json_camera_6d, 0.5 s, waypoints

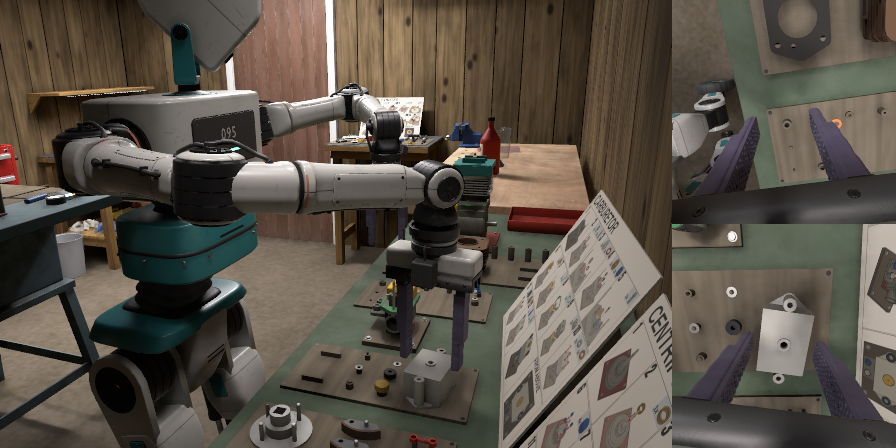R 142 194 815, 2 96 27, 86 12 -50, 69. L 116 38 1239, 3 96 28, 93 7 -35, 58. Base. Camera 480, -3 -96 -28
{"right": {"position": [0.142, 0.194, 0.815], "rotation": [0.509, -0.247, 0.824, 0.860, 0.119, -0.496], "gripper": 0.069}, "left": {"position": [0.116, 0.038, 1.239], "rotation": [0.360, -0.269, 0.893, 0.933, 0.071, -0.354], "gripper": 0.058}, "base": [0.000, 0.000, 0.000]}

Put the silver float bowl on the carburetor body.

{"right": {"position": [0.143, 0.218, 0.822], "rotation": [0.509, -0.248, 0.824, 0.860, 0.118, -0.496], "gripper": 0.069}, "left": {"position": [0.116, 0.037, 1.239], "rotation": [0.360, -0.269, 0.894, 0.932, 0.070, -0.354], "gripper": 0.058}, "base": [0.000, 0.000, 0.000]}
